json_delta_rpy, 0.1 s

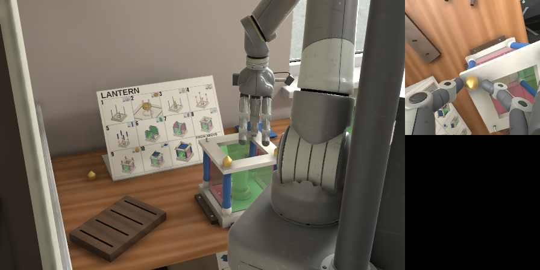R 353 -381 203, 0 0 -100, -42 91 0, 32, tips 0 -28 176, 30 121 160, 0 26 178, -30 125 157. Base. Camera -166 780 793, 46 -77 -44, -86 -51 -1

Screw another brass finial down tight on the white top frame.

{"arm": {"rotation": {"roll": 0.0, "pitch": 0.0, "yaw": -0.5}, "grip": 0.17, "thumb": {"thumb_x": 0.0, "thumb_y": 4.2, "thumb_z": 0.1}, "index": {"index_x": 0.0, "index_y": -1.3, "index_z": 1.3}, "middle": {"middle_x": 0.0, "middle_y": -5.1, "middle_z": 0.1}}}
